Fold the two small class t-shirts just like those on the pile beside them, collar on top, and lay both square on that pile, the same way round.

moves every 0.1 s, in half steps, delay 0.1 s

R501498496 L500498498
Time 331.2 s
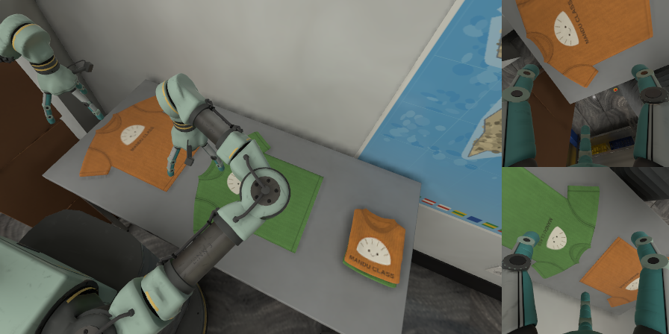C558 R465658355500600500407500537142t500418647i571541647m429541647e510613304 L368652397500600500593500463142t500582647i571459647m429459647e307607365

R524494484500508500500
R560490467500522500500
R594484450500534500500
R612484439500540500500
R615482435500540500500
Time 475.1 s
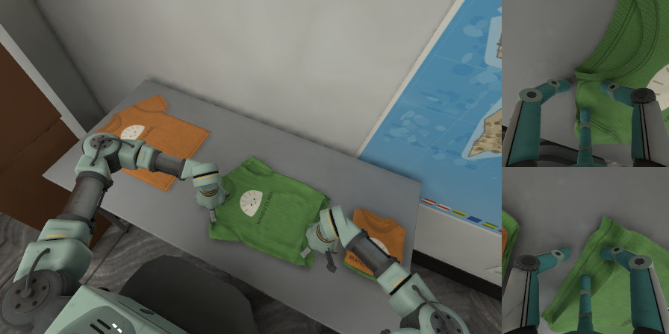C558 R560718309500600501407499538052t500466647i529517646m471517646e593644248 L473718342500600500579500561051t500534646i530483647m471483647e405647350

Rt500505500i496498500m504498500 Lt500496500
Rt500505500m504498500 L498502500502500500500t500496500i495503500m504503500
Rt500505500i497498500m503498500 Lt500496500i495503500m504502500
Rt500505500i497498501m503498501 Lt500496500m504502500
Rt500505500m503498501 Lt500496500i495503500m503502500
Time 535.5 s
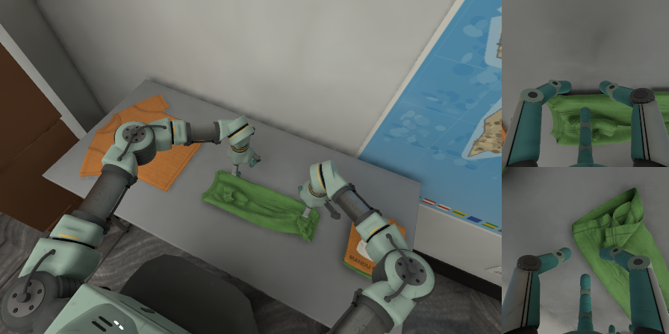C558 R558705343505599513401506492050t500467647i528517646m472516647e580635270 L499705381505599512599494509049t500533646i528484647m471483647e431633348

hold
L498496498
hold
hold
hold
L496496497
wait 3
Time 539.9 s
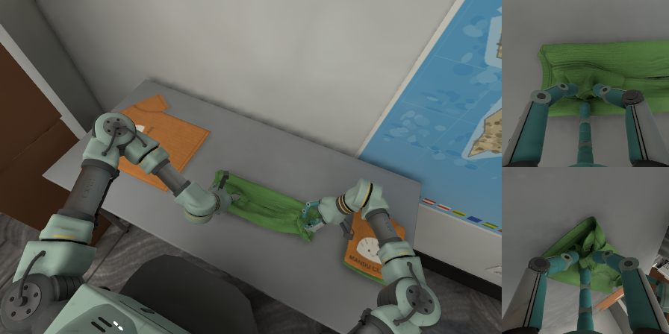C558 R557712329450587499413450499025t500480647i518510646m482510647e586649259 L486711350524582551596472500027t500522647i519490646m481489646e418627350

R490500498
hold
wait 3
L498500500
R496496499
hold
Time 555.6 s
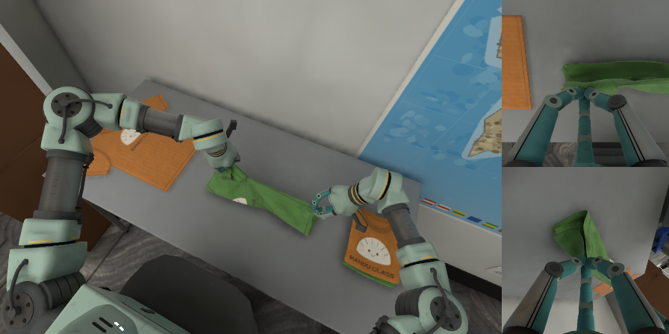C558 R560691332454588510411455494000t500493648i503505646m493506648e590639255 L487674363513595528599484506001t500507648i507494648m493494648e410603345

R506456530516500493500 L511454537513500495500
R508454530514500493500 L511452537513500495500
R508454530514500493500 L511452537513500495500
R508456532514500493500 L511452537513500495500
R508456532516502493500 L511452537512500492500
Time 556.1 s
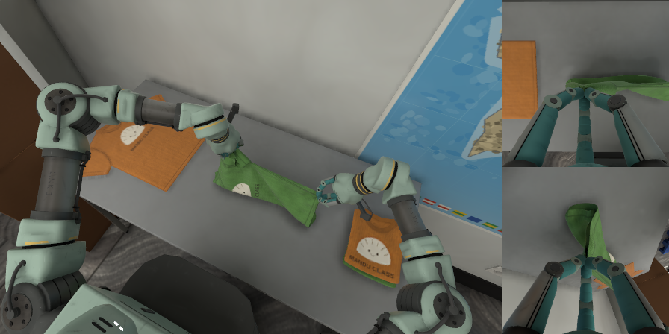C558 R563682339459589519409460489000t500493648i502505646m493506648e589634257 L490664372517591537598480505001t500507648i507494648m494494648e410599343

R508456532516502493500 L511452537512500492500
R508456530516502493500 L509452536514500493500
R508454530516500493500 L509452535513500495500
R507450528516500493500 L510450531513500495500
R507446528514500493500 L509446528513500495500
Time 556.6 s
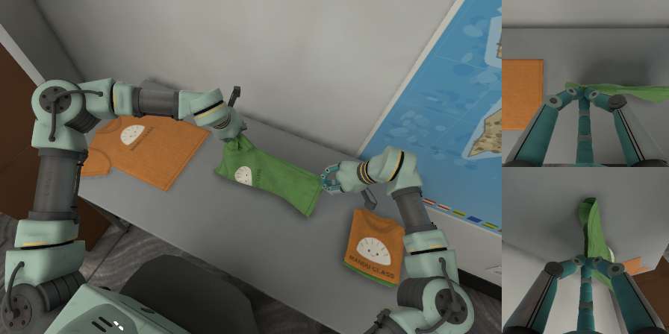C558 R565673347463588530407466486000t500493648i502505646m493506648e588630258 L492654380521587545597476503001t500507648i507494648m494494648e411596342

R507444526514500493500 L507444526513500495500
R507442524514500493500 L507442524513500495500
R507442524514500493500 L507442524511500494500
R507440524514500493500 L507442524512500492500
R507442524514500493500i474482477 L507442526514500493500
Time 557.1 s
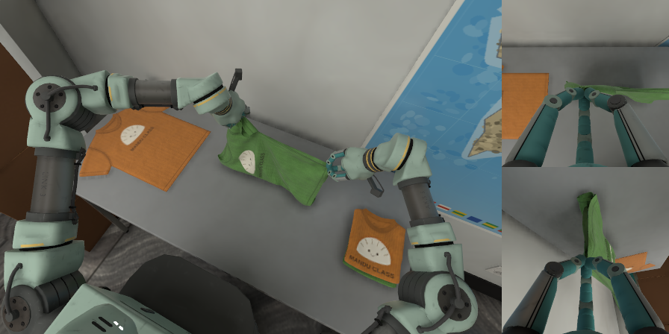C558 R567662353468587539405473483000t500493648i502505646m493506648e586625260 L495643386524582553596472500001t500507648i507494648m494494648e411593340

R507442524514500493500 L507444524513500495500
R507442524514500493500 L507442524513500495500
R507442524514500493500i476486479 L507442524513500495500
R507442524514500493500 L507442524513500495500
R507442524513500495500 L507444524513500495500
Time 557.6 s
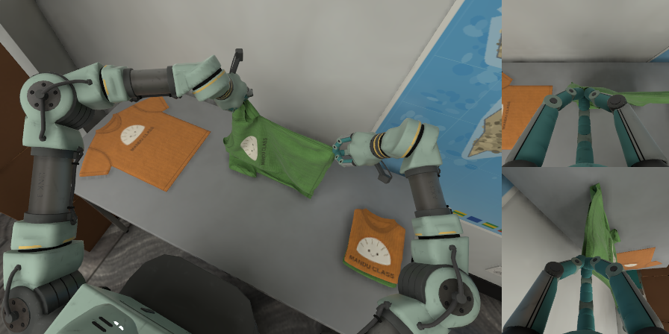C558 R569650359472584547404479480000t500494648i501501644m493506648e584620262 L497631392527575560595468497001t500507648i507494648m494494648e412589338

R507442524515500495500 L507442524512500492500
R507442524515500495500 L507442524512500492500
R505444524514500493500 L507442524514500493500
R507442524514500493500 L507442524513500495500
R505442524514500493500t500521487i482489486m525483481 L507444524513500495500
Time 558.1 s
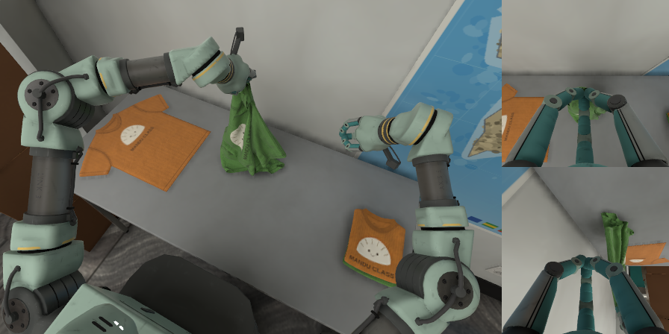C558 R571638364476580555403486478000t500493648i501502644m493506648e581615265 L499619398531568566593464494001t500507648i507494648m494494648e414587336

R507442524514500493500 L507442524513500495500
R507442524514500493500m526483480 L507444524513500495500
R507444524514500493500t500519489i484490488m523485483 L507442526514500493500
R505444524513502495500t500513492i490494493m516488488 L507442524514500493500
R505442524516502493500t500508495i496498497m510492493 L507442524514500493500
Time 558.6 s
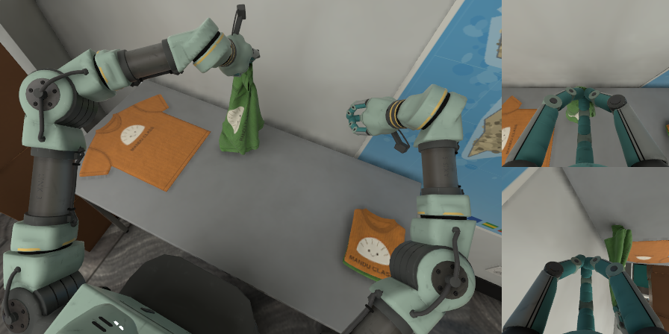C558 R574626370479575563403493477000t500493648i501501645m493506648e576609268 L501607404533561572592461491001t500507648i507494648m494494648e417585335

R505442524514500493500t500504497i501502500m504495496 L508442522511500494500
R507442524514500493500i500502500m505494496 L507442524511500494500
R507442524513500495500t500505497 L507442524513500495500
R506448522513500495500 L505446524513500495500
R504462513511500496500 L503462515
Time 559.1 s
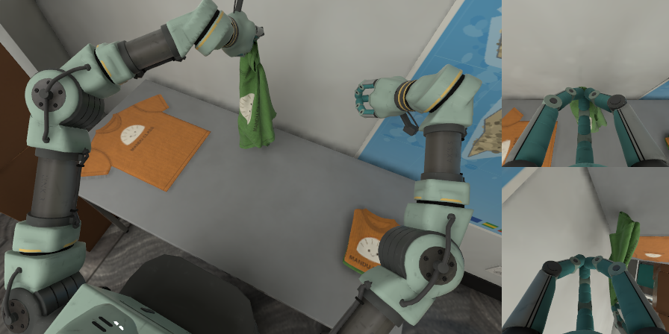C558 R576614376483569570403499477000t500492648i503503645m491503648e570604273 L503595410536552577590458487000t500507648i507494648m494494648e421583334

Ri499500499m506497496 L501478506
hold
hold
hold
R496498497i499499500
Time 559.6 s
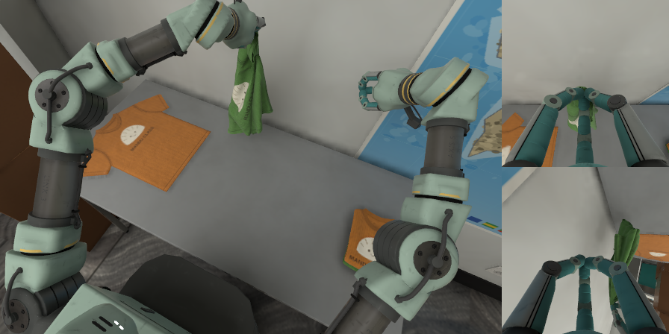C558 R576611378484567572403501477000t500492647i503504644m491503647e567602274 L504592411536550579589457486000t500507648i507494648m494494648e423583333

Rm505497497
Ri500499500
hold
Rt500504498
hold
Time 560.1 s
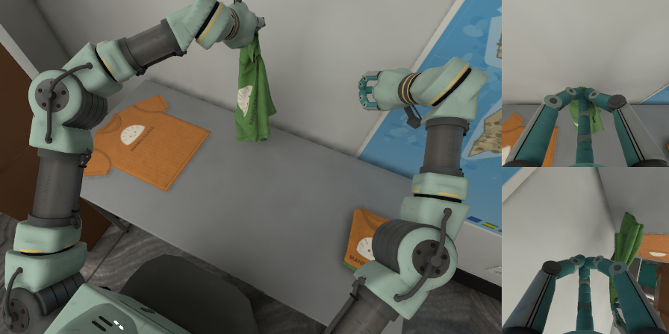C558 R576611378484567572403501477000t500492647i504504644m491503647e567602275 L504592411536550579589457486000t500507648i507494648m494494648e422583333

hold
hold
hold
hold
hold
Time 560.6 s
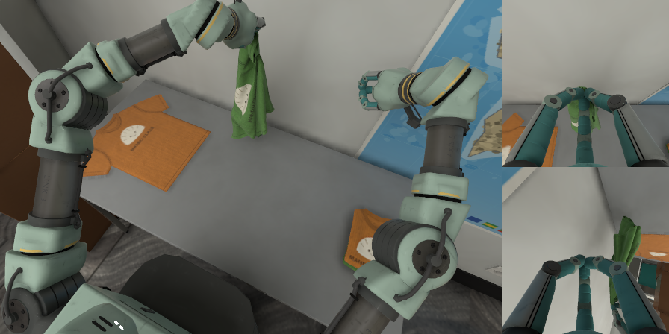C558 R576611378484567572403501477000t500492647i504504644m491503647e567602275 L504592411536550579589457486000t500507648i507494648m494494648e422583333

hold
hold
hold
Rm504497498
hold
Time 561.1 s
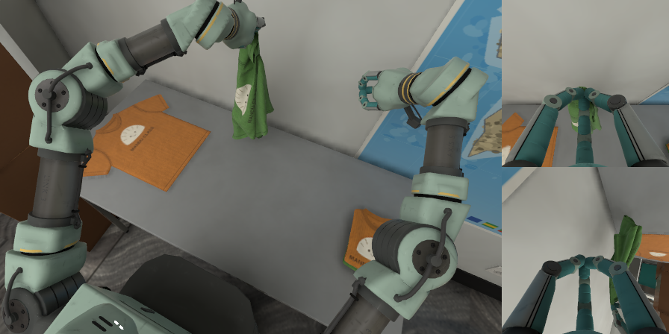C558 R576611378484567572403501477000t500492647i504504644m491503647e567602275 L504592411536550579589457486000t500507648i507494648m494494648e422583333

hold
Rm504497497
hold
R496506489499500504500t500500499i504501501m501499499
R494520478498500510500t500485501i517509503m488507501 L497498495500500498500
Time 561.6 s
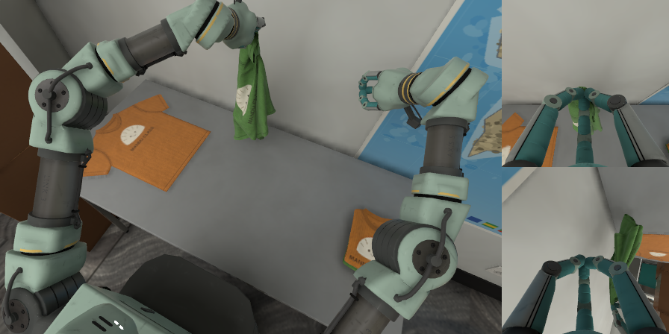C558 R576611378484567572403501477000t500492647i504504644m491503647e567602275 L504592411536550579589457486000t500507648i507494648m494494648e422583333

R492534468499498516500t500468501i530517503m474515501 L496498491
R491542464498496520500t500468499i531518501m471518500 L495496487
R489542463498496522500t500478498i521512500m479513499 L494496480
R489544465497496524500t500492498i510505499m490507499 L491496476
R485542464497496524500 L485498473
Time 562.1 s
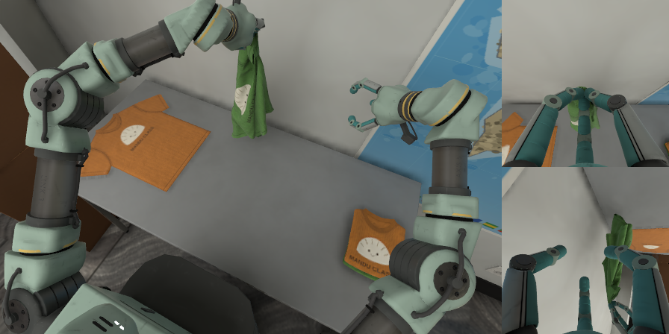C558 R575618373474566571404489475068t500458647i536522647m463519647e576608268 L503592409537550579589457486000t500507648i507494648m494494648e421583333

R484544466498496522500i500499500m500501500 L484498470
R482542468498496522500t500501500m501500500 L482498466
R482544470498496522500 L484498460498502500500
R480542469498496522500m501500500 L480498457
R477544471498498522500 L479496453
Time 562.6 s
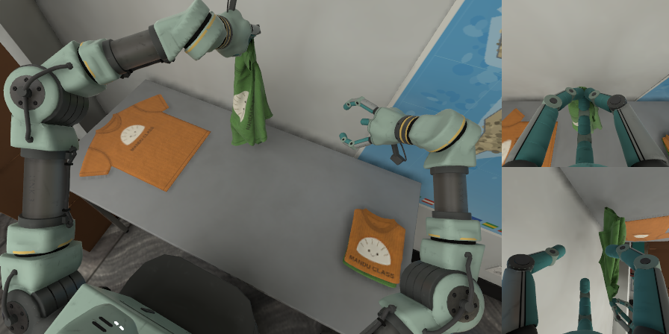C558 R572628366462562569408473473069t500458646i537521647m462521647e584619262 L501592403537550578589456486000t500507648i507494648m494494648e415580332

R475542473498498522500m501500500 L477496451500500500500
R473542474498496522500t500501500i499499500m502500499 L478498449
R472542476498496522500 L478498449
R468542477498496522500 L476498446
R467542479498496522500 L474498446
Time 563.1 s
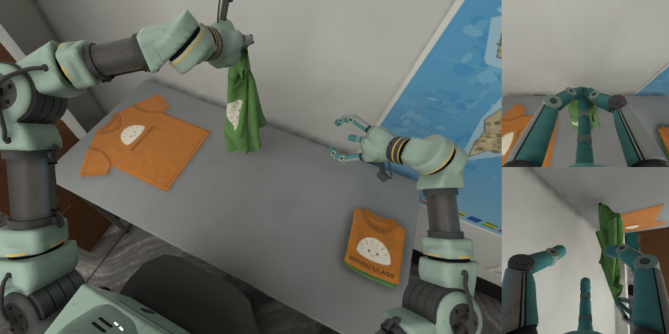C558 R567638361451556567414458472067t500458646i536521647m464521646e589629256 L497592393537550578589456486000t500507648i507494648m494494648e408577329

R465540481497496524500 L475498444
R465538483497496524500 L476498446
R462538484498498522500 L478496447
R460536488498496522500 L478498449
R457536489498496522500 L478496449e479486482
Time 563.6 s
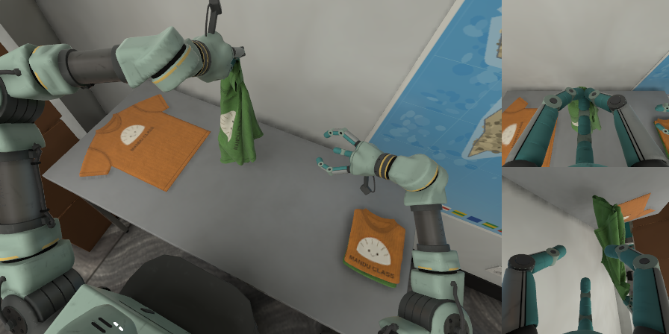C558 R559646357441548565423443471067t500459646i536521647m465521646e591639252 L492592381537550578589456486000t500507648i507494648m494494648e402574326

R455534491498496522500 L477498451
R453532492498498522500 L478496455
R452532494498498522500 L480498457
R452530496498496522500 L481498462
R451530500498496522500 L485498464
